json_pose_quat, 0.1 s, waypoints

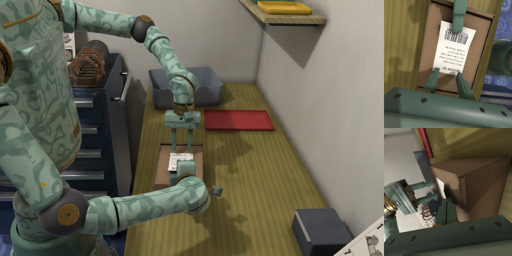R 450 -54 894, -6 93 -37, -4 -38 -93, 0. L 460 53 907, -4 -20 -98, -99 12 1, 40. Base. Camera 391 -805 1507, 10 85 -52, 99 -10 3
{"right": {"position": [0.450, -0.054, 0.894], "rotation": [0.558, -0.829, -0.001, 0.036], "gripper": 0.000}, "left": {"position": [0.460, 0.053, 0.907], "rotation": [0.081, 0.660, -0.744, 0.065], "gripper": 0.040}, "base": [0.000, 0.000, 0.000]}

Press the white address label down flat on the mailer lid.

{"right": {"position": [0.451, -0.054, 0.894], "rotation": [0.557, -0.830, 0.001, 0.035]}, "left": {"position": [0.460, 0.052, 0.890], "rotation": [0.074, 0.659, -0.745, 0.065]}}
